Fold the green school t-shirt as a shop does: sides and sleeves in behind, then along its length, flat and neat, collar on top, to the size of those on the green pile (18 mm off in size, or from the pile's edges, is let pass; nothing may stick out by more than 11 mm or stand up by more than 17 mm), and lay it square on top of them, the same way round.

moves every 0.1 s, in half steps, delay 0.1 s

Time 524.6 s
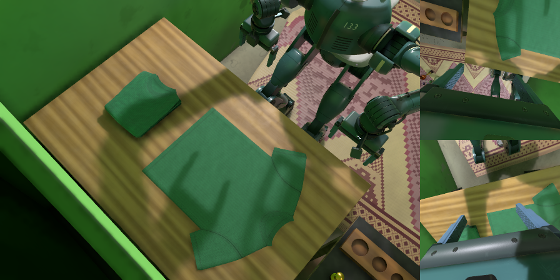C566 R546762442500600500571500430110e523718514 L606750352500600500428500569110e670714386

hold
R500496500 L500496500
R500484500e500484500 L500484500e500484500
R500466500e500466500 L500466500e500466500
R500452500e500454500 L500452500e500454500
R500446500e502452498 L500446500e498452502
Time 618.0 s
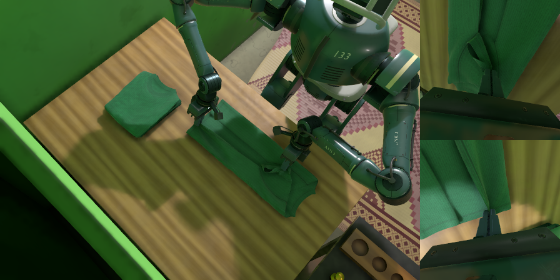C566 R498822409482597481433474431003e485736482 L575819364480594471560535572002e628742323

L504504513497478504500
L502506510495480503500
L500506510495482503500
L500508510495482503500
L501508508497484504500
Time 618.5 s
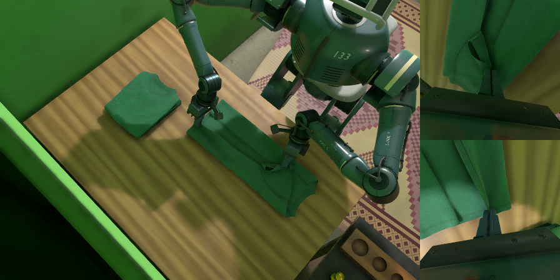C566 R498822409482597481433474431003e485736482 L576820367483592465545539580002e622746325

L503506507497488504500
L501502504
L500502502500498500500
L500502500500498500500
hold
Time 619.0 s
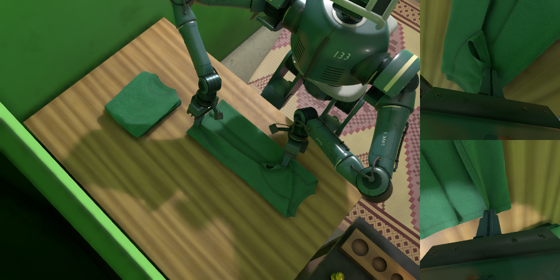C566 R498822409482597481433474431003e485736482 L576821368484591462538541583002e619749326

hold
R498498498500500498500 L497488495502502498500
R496494497502500498500 L495474491504504499500
R497490495502500498500 L492466489504504499500
R497490495503500496500 L490462488507504497500
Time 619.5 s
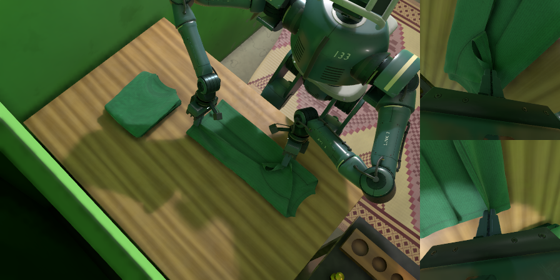C566 R498822408483597482432475431003e485736482 L575818367484592464540539583002e620747326

R495490495503500496500 L486460484507504497500
R493490493505500497500 L485458481507506497500
R493490493505500497500 L483458479507506497500
R493490493503500496500 L481458479509506497500e519464493
R493490491503500496500e500498498 L479460477509506497500e521464495
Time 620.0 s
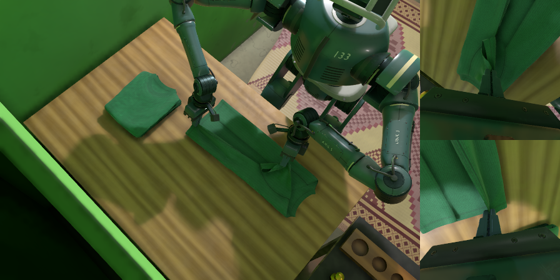C566 R496819407486598486432480430003e485734481 L572807362486595471545533583002e626739323

R491490491505500497500e499496492 L476462474509506497500
R491490491507500495500 L474464472509508495500
R491490491505500495500 L471464467509508493500
R491494491505500495500 L471468465509508493500
R490492488 L465464462509510493500
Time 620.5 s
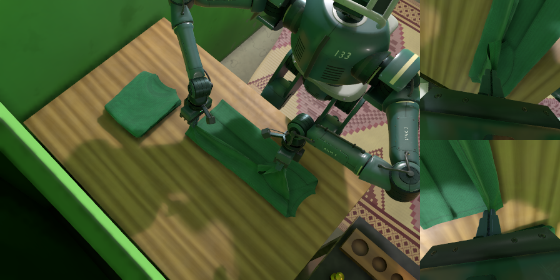C566 R494817404490599490431486429003e485733478 L565797355488597480552524582002e630730323

R488492488505500497500 L463468462509510493500
R488492488505500495500 L462472460509510493500
R488492488 L462478460509510493500
R488494488503500496500 L462484460509508493500
R488496488505500497500 L461494462509508495500
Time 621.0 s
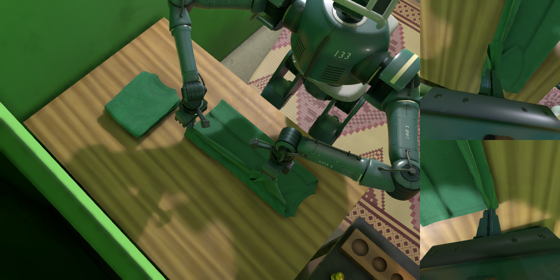C566 R491814401493600493430490429003e485733475 L555790344493599489560513579002e629728323

R488498488505500495500 L461500462507506495500
R490498488505500497500 L463504464507506497500
R490500488505500497500 L465508464505506497500
R489500490505500497500 L465512464505504497500
R491500491503500496500 L465514466505504497500
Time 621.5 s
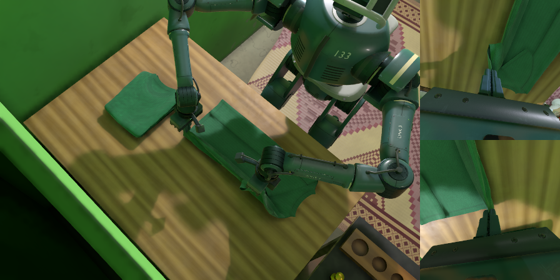C566 R488814398497600497430496429003e485733471 L545791334496600495565506576002e622730325

R491502491503500496500 L468516471505504497500
R493502493 L472518473503504496500
R493502493502500498500 L474518474503502496500
R495502495502500498500 L479516479502502498500
L493514493
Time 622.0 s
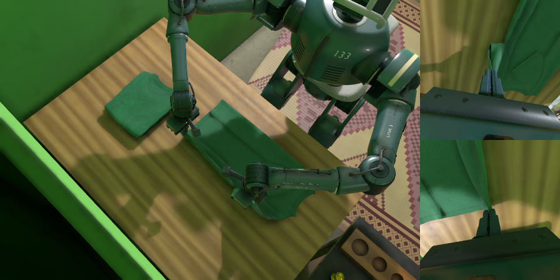C566 R486814396499600499430499429003e485734468 L538795327500600499567500574002e613734328

R502502502498500502500 L505514507497500504500
R505502505 L514514512495498505500
R505504507497500504500 L516514517495496503500
R505504507497500504500 L517514519495496503500e521498493
R507504507495500503500 L519510521497496504500e524496491
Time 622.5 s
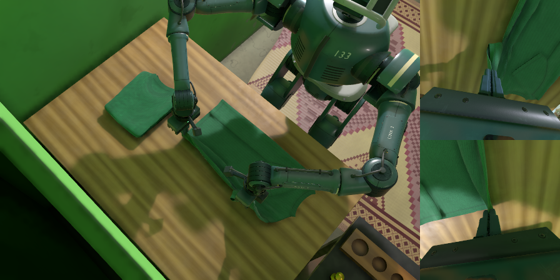C566 R486815397497600498430497429003e485734468 L539799329497600496566505575002e615735327

R507502507495500503500 L523504522495496505500e528496490
R507500507495500505500 L523500524493496507500e530492490
R509500507495500505500e500490514 L525500524491494509500
R509502509495500505500 L524500526491494509500e528492492
R509502509495500505500e498498514 L524500526491494507500
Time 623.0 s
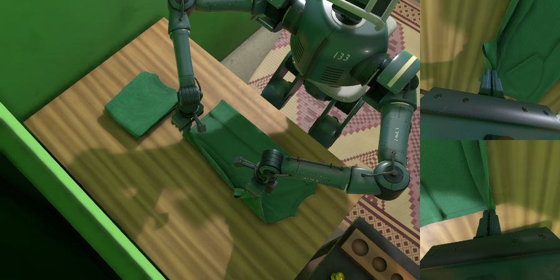C566 R488816399493600493430490429003e485734472 L545800335491599490562514578002e622734324

R509500507493500505500e497502518 L524498526491492507500e517490497
R508506511493500505500 L524508526491492509500
R507504509495500505500 L523510524489494508500
R509504507495500505500 L521512523489494508500
R509508509495500505500 L523522524489494508500
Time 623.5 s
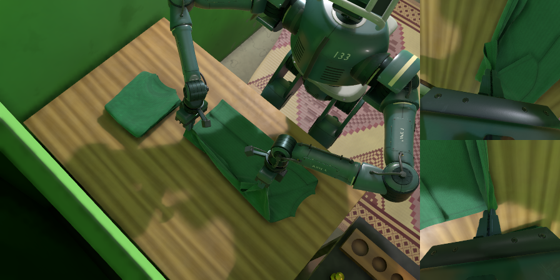C566 R491816401489599488431483429003e485733476 L551801342484597480555526579002e627733323

R507510509495500505500 L521528521488492510500
R507508509495500507500 L521528521488492510500
R509508507495500507500 L519530521489494508500
R509508507493500505500 L519528521489494508500
R507508507493500505500 L519526521489494508500
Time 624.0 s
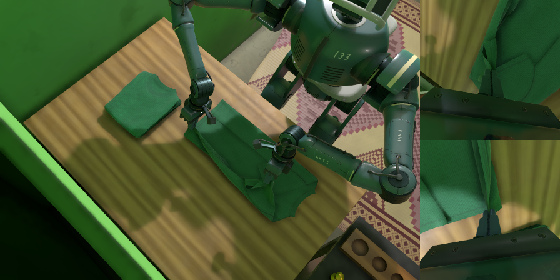C566 R493818403483597483432476430003e485734479 L557808348478592468548538579002e627737323

R507508509495500505500 L519524521491494509500
R507506507495500505500 L519522521491494507500
R507506507495500503500 L519520519491496507500
R505506507495500503500 L517518519491496507500
R505506507495500505500 L515518519493496507500
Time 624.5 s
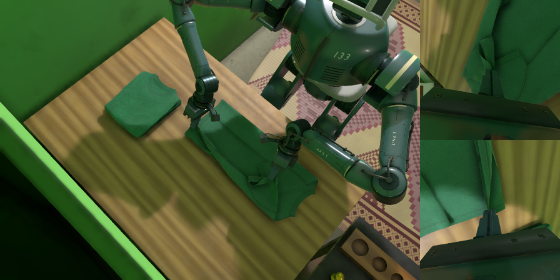C566 R495820405480596479433471432003e485736482 L562814353473587459541549577002e625742324

R505506505 L514518516493496505500
R505506505497500504500 L514516514493496505500e485514506
R505504505497500504500 L512514514493496505500
R503504505497500504500 L510512512495498503500
R502502502498500502500
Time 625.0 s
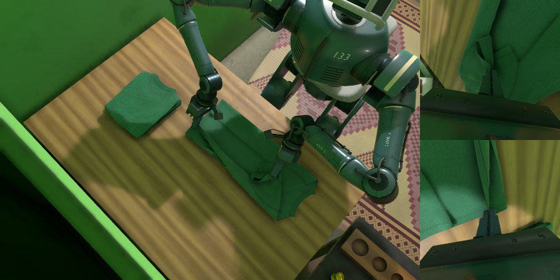C566 R496822407476594476434466433003e485737483 L565818357470583453536555575002e622747325

L502502502500500502500
hold
hold
R500500500
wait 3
L504500501
R502500502 L506502501498498500500
R502502502498500502500 L510504504498498502500
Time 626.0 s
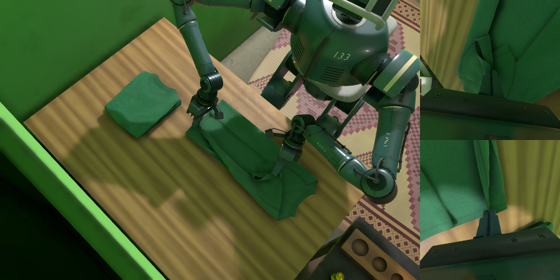C566 R496822407476594475434466433003e485738484 L566819358470583453535556575002e622748325

R501502504 L509504505
L509502505500498502500
R502500502500500502500 L512502504500498502500
R502502502 L512504504498498502500
R501502504498500502500 L511504506498498502500
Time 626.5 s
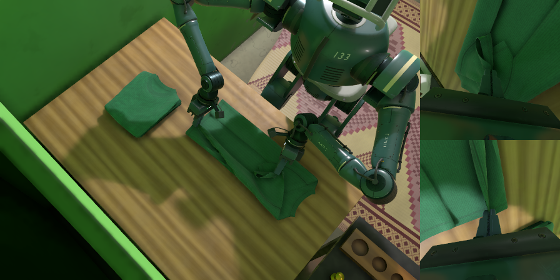C566 R497822408475593474435464433003e485738484 L569820359469582452534557575002e622750325

L509504505500498502500
R502502502498500502500 L509502505500498502500
L510502504
R502500502 L508502503
R500500502
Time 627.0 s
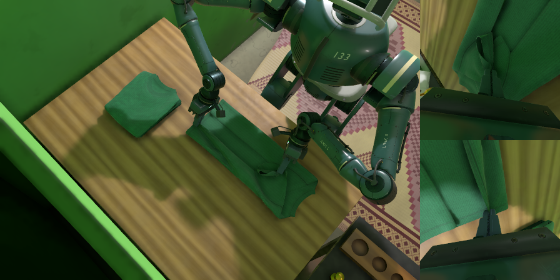C566 R497823408474593473435463434003e485739485 L571820360469581451532558575002e623752326

hold
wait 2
L500500500500500502500
R500500500500500500510 L500500500500500502510
R500500500500500500508 L500500500500500500508
hold
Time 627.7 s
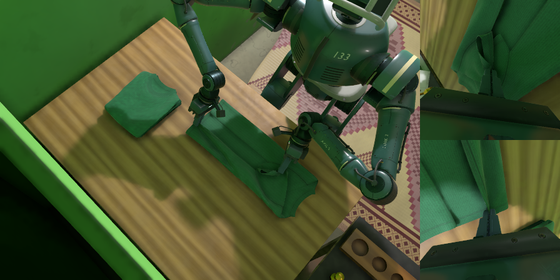C566 R497823408474593473435463434004e485739486 L572821361468581451531558575003e623752326

R500500500500500502497
hold
R500500500500500500505
hold
hold
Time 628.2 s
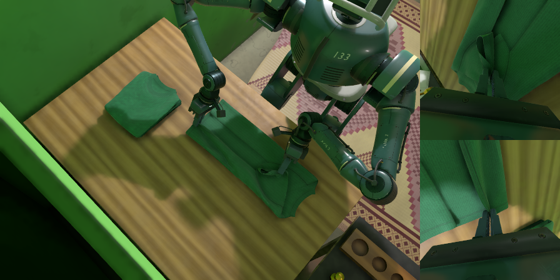C566 R497823408473593473435462434005e485739485 L572820360469581451531558575010e623752326

hold
hold
R500500500500500500507 L500500500500500500507
hold
hold
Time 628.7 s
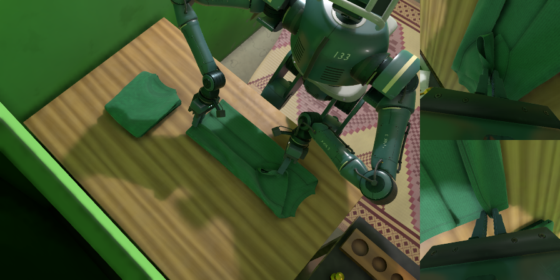C566 R497823408474593473435462434016e485739486 L572820360469581451531558575013e623752326

hold
hold
R502496500 L502496502
R502490502 L503490505
R504482503 L503484505
R503478505e499486504 L503480507
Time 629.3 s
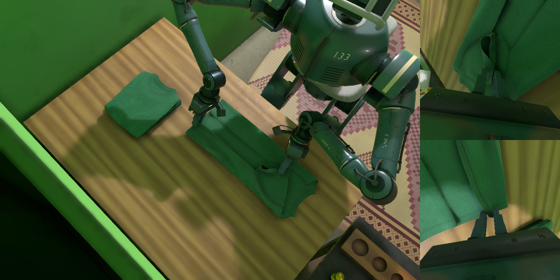C566 R497821409474593473435462434016e485738486 L572819361469581451531558575017e623752326

R503476505e499486506 L505478507
R505476505e501486508 L505476509e498494500
R505476505 L505476507e494486499
R505478505 L505476507
R504480503 L505478507
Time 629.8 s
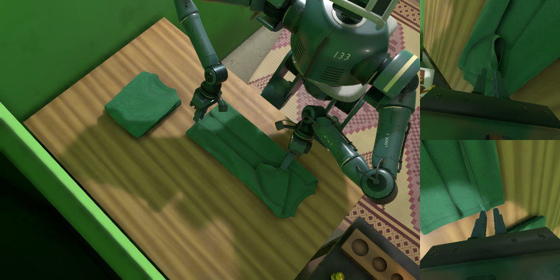C566 R499815410474593473435462434016e485735488 L573813363468581451531558575017e622749325

R504484503 L503484507
R502490502 L502490502
R500494502
hold
L500500500
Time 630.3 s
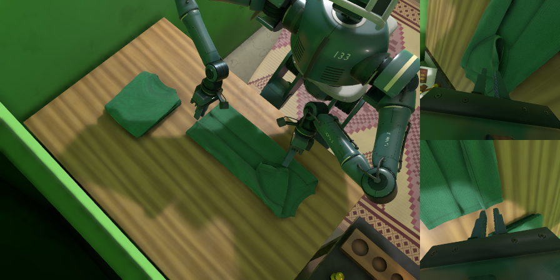C566 R499812411474593473435462434016e485734489 L574810364469581451531558575017e622747325

hold
B499498502
B498493506
B497487512
B496480517
B495475522
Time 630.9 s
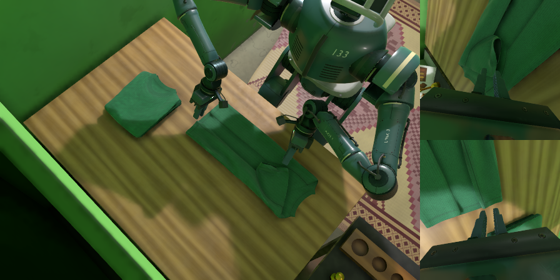C566 R498812411474593473437462432016e483734490 L574810366470581450529558576017e622747328

B494470526
B493467530
B493465532
B493464532
B493464532
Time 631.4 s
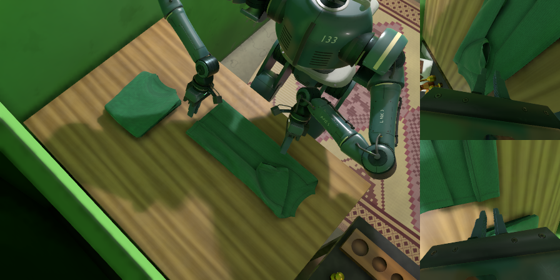C566 R493812413477593470444462426016e470734490 L573810377475581447521558579017e625747342

B493465531
B493467529
B494471526
B495475523
B496481518
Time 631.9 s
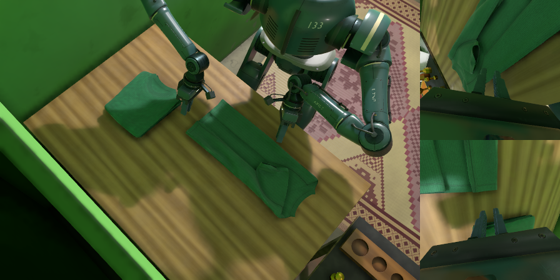C566 R487812415481593468452462421016e456734489 L570810387481581445513558580017e625747359

B497487512
B499494506
hold
hold
hold
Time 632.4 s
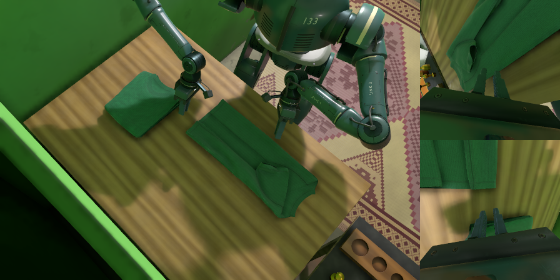C566 R485812415482593467455462419016e451734488 L569810390483581444510558581017e625747365

hold
R500500500500502500530 L500500500500500500530
R502498498500506498500 L495496503504496501500
R505496497501512494500 L491492509508492501500
R503494494501518492500 L488490514510488504500
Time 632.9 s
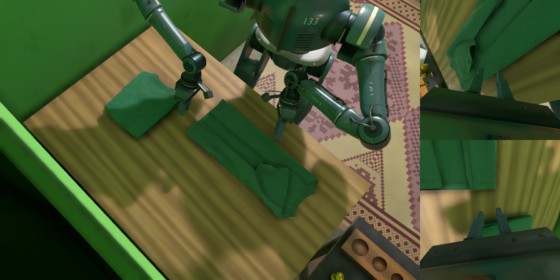C566 R485812415481593468452463420032e451734487 L569809390483582445509557582032e625747365

R503494494501522492500 L486490514510486504500
R505494493502524490500 L483488516512486504500
R507494493500524490500 L483490518514486504500
R507494493500526490500 L481490519516484504500
R505496493502528488500 L481490519516484504500
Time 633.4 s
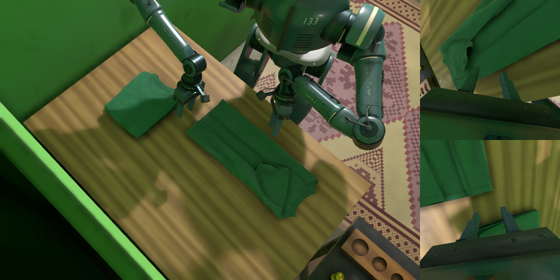C566 R487810413483595472434468432046e451734485 L565807394487587452496548588047e622749365

R505496491502530488500 L479490521516482504500
R507496491502530488500 L477492521516482504500
R507496491502532486500 L474492524516480504500e473504504
R505496491502532486500 L474494524517480505500e475494502
R505496491500532486500 L474494524517480505500e476482500
